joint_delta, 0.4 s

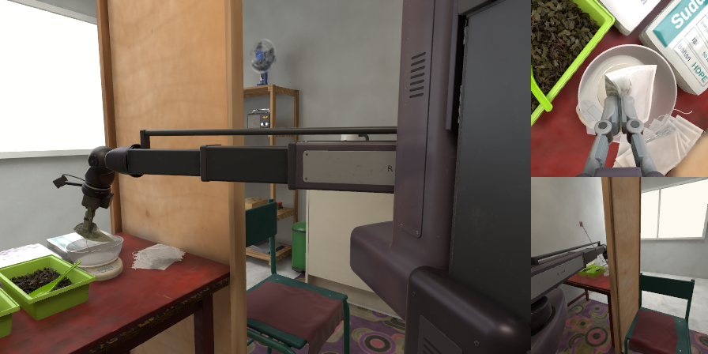R joints -63 178 181 -1 -67 153, 471 815 140, 19 35 -92, 98 -4 19, 2. Torso joints 538. Camera -438 463 375, 98 -15 -12, -16 -99 -1

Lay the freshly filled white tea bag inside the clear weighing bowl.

R500499499500509500498 T452
